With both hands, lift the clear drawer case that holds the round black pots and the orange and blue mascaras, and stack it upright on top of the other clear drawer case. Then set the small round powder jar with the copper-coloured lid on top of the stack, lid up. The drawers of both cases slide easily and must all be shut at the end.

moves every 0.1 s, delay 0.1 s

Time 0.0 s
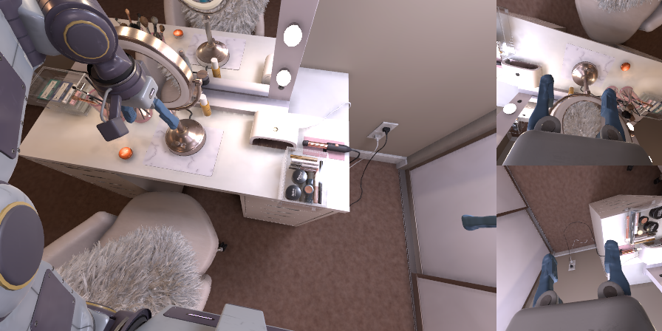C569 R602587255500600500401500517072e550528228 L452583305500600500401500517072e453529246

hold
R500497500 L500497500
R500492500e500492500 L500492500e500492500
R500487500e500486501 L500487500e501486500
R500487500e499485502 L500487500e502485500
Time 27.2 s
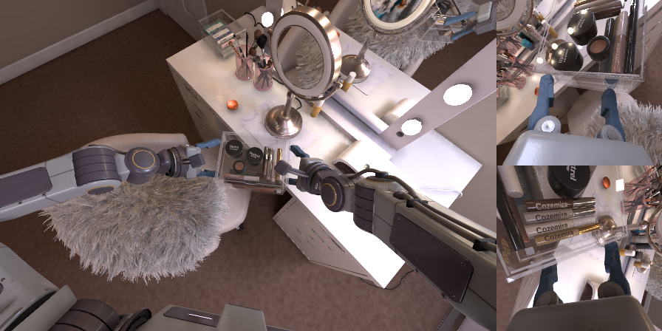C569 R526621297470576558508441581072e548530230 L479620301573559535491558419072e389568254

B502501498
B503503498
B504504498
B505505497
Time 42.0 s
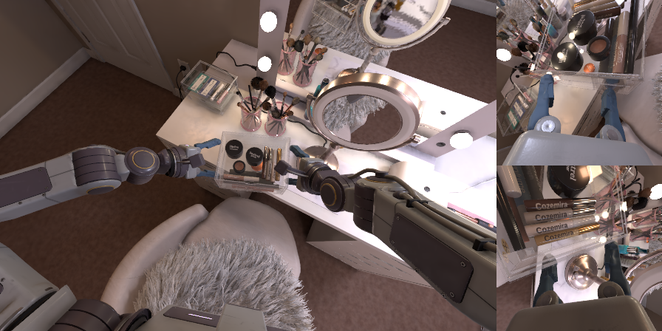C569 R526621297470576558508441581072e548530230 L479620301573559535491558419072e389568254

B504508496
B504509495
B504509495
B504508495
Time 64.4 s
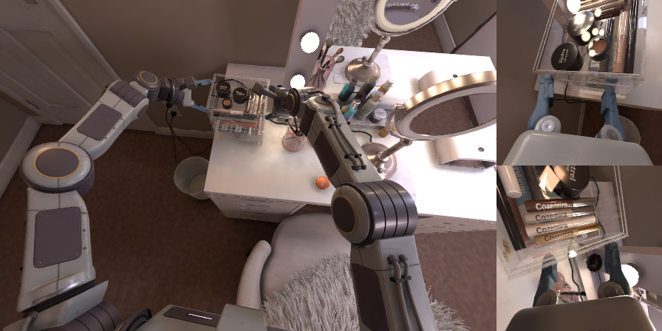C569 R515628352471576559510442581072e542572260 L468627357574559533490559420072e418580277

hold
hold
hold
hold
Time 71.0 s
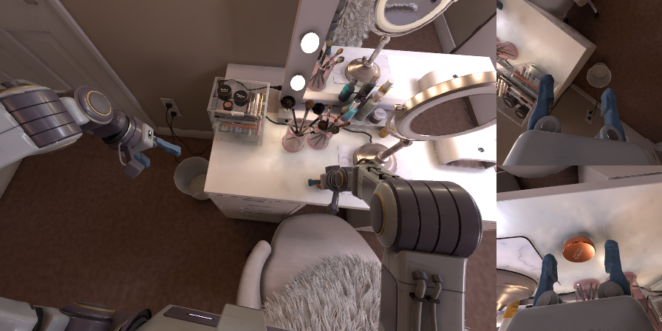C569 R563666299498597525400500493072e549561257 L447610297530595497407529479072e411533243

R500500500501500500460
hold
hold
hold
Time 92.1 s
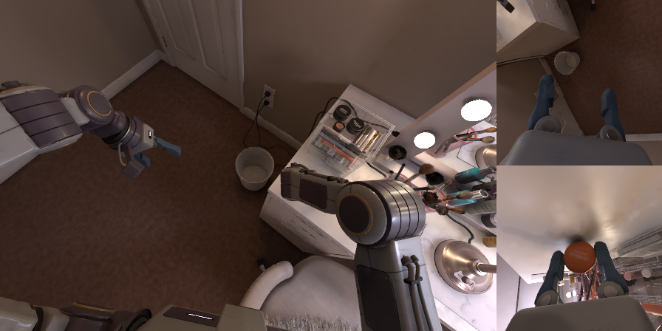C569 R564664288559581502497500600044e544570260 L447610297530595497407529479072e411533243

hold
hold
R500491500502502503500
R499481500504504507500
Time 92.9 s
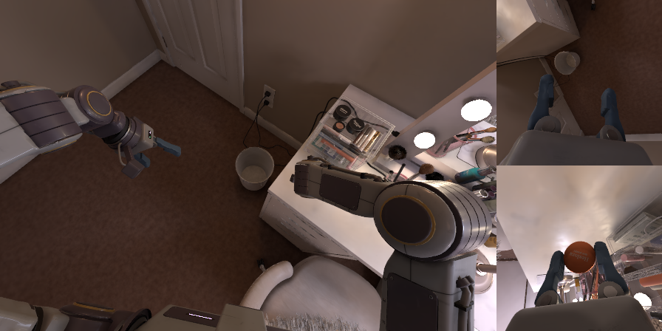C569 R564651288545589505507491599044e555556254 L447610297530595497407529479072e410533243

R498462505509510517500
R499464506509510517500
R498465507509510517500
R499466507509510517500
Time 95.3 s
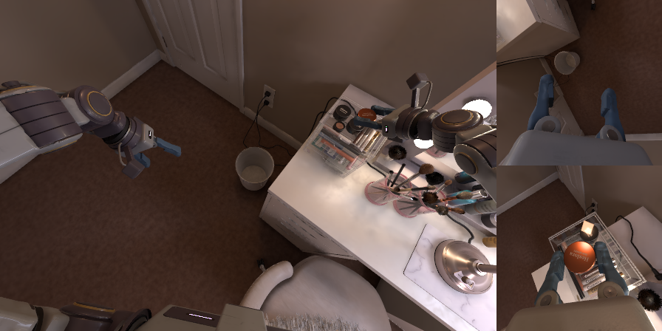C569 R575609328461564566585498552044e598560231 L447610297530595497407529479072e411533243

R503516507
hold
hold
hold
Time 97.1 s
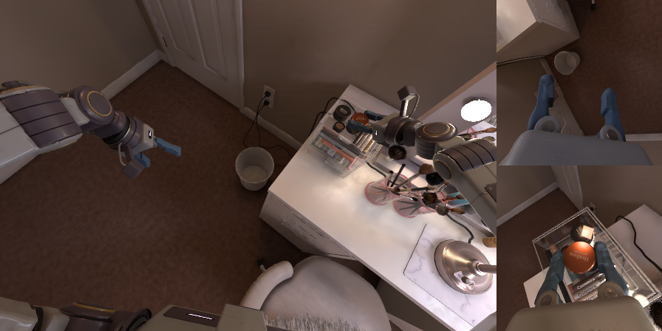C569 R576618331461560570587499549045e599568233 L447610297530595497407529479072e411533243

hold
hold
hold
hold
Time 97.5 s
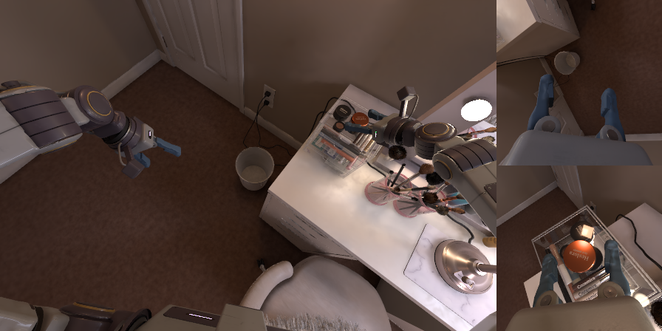C569 R576619331461561569587500549072e599568233 L447610297530595497407529479072e411533243

R501498500
R502491496
R504481491
R505471482
R505466473
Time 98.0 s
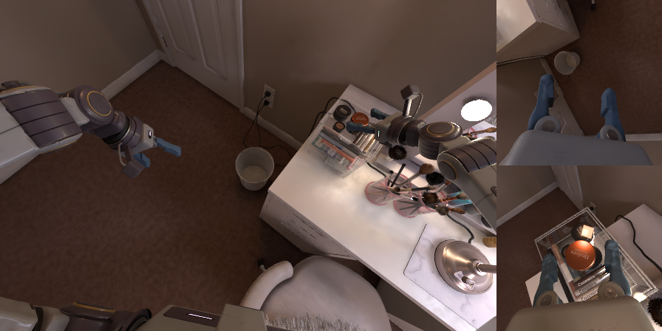C569 R577614329461560570587500549072e601565230 L447610297530595497407529479072e410533243

R502468463
R498472456
R495477452
R493481452
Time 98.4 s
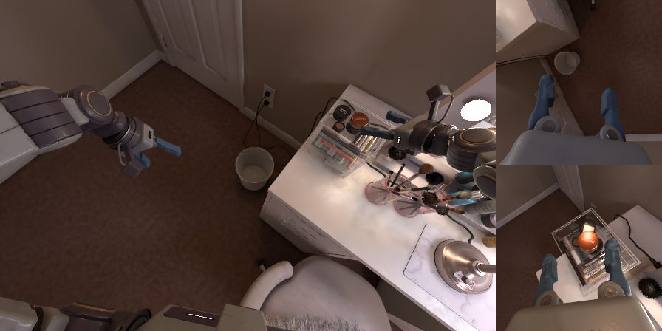C569 R577603316461560570587499549072e606562215 L447610297530595497407529479072e410533243

R493485458
R494489466
R496494479
hold
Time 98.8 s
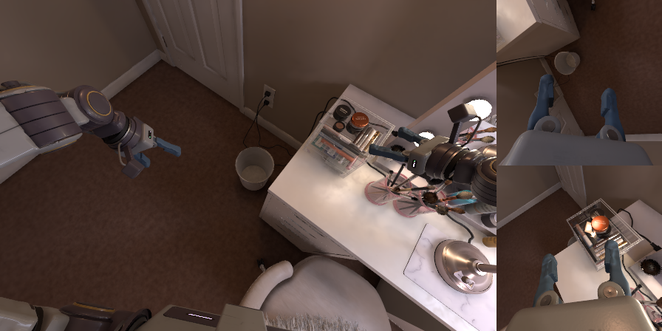C569 R575598302461560570587499549072e610564205 L447610297530595497407529479072e410533243

R499499498500499500500
R500500500
hold
hold
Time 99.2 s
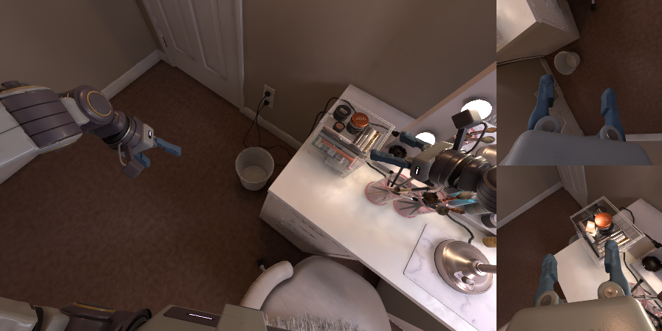C569 R575597300461560570587499549072e610565203 L447610297530595497407529479072e411533243

hold
hold
hold
hold
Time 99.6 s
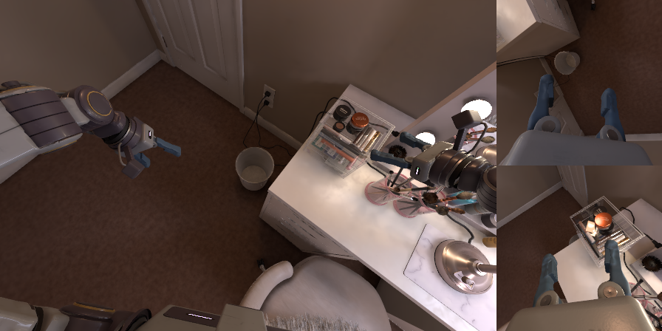C569 R575598300461560570587499549072e610565203 L447610297530595497407529479072e411533243

hold
hold
hold
hold
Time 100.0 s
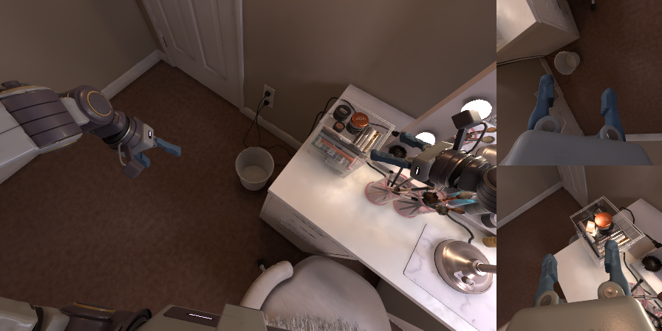C569 R575598300461560570587499550072e610565203 L447610297530595497407529479072e411533243

done
